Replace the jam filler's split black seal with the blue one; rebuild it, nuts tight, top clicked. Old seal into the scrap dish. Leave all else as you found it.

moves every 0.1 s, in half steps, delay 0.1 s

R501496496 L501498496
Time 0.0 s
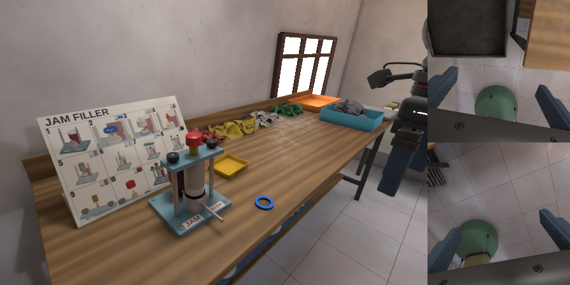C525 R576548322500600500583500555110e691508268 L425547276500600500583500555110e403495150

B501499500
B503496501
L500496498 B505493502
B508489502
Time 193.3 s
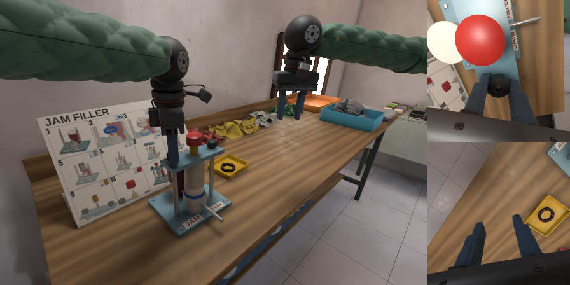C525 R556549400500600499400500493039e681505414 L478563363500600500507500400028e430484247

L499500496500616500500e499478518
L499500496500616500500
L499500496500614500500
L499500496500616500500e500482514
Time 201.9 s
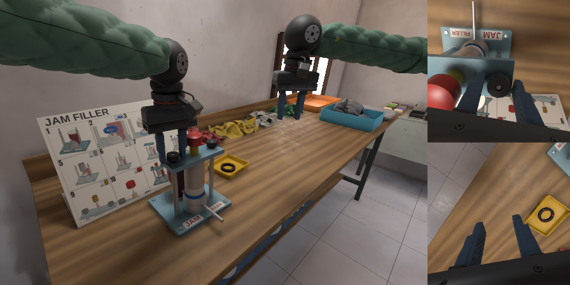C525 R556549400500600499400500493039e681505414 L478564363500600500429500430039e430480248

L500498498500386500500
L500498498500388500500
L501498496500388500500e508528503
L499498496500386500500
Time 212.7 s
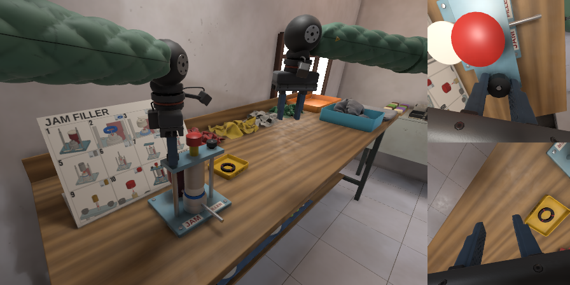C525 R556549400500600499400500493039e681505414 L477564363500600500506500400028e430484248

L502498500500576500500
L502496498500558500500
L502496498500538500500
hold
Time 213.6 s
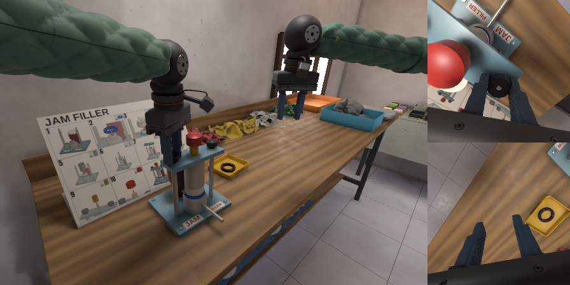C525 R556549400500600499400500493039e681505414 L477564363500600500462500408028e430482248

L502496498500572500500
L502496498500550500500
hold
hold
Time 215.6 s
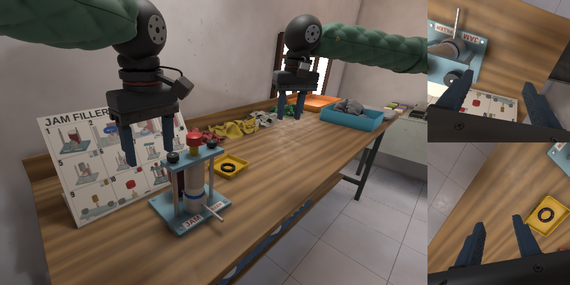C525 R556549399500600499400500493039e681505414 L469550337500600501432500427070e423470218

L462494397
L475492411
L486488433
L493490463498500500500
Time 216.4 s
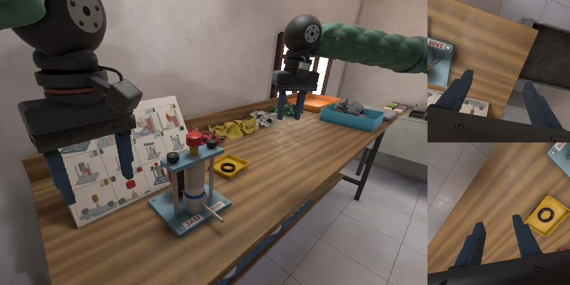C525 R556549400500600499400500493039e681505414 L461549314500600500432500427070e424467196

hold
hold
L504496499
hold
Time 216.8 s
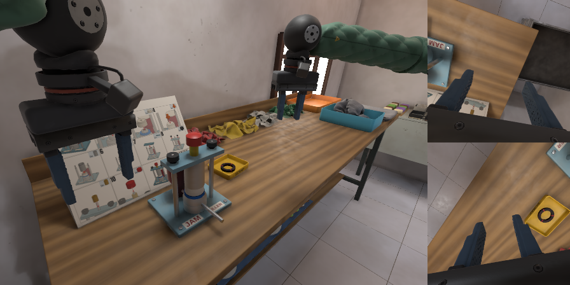C525 R556549399500600500400500493039e681505414 L461548314500600500432500427070e424467196

hold
L502498498
hold
hold
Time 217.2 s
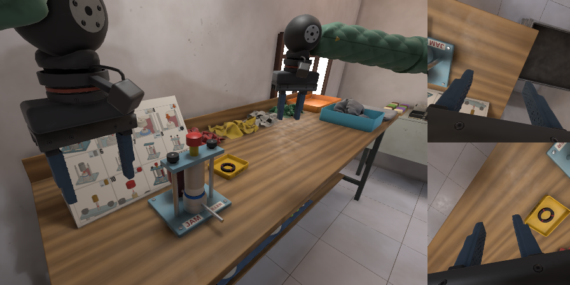C525 R556549399500600499400500493039e681505414 L462548315500600500432500427070e424467197

hold
hold
hold
hold
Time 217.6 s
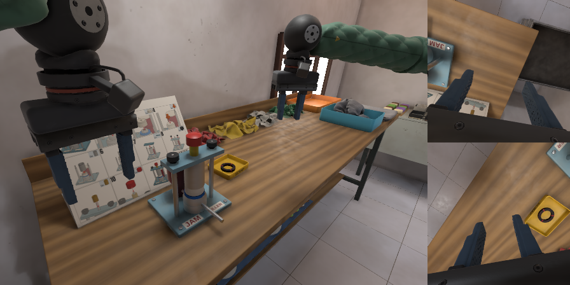C525 R556549399500600499400500493039e681505414 L462548314500600500432500427070e424467197

hold
hold
hold
hold
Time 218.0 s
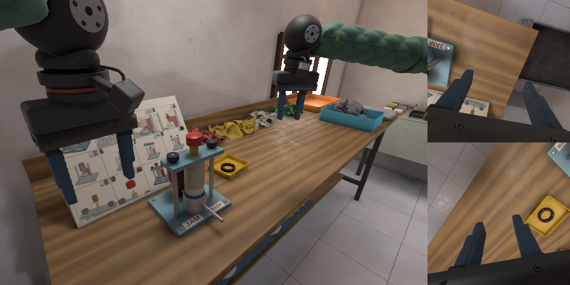C525 R556549399500600499400500493039e681505414 L462548314500600500432500427070e424467197

done
